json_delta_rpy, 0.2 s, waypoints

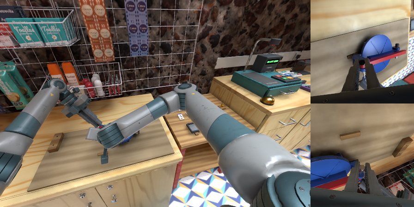R 640 15 81, 71 22 -67, 21 84 50, 15. L 718 7 102, -24 -45 -86, -22 -84 50, 15. Base. Camera 134 -41 584, 72 -38 -57, -47 -88 0

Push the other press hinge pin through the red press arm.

{"right": {"position": {"x": 5.8, "y": -1.6, "z": 0.0}, "rotation": {"roll": 0.1, "pitch": 0.2, "yaw": 0.3}, "grip": 0.00}, "left": {"position": {"x": 9.6, "y": -4.4, "z": -5.0}, "rotation": {"roll": 0.4, "pitch": 0.6, "yaw": 0.0}, "grip": 0.00}, "base": {"forward": -0.2, "left": 0.2, "turn_left": 0.0}}
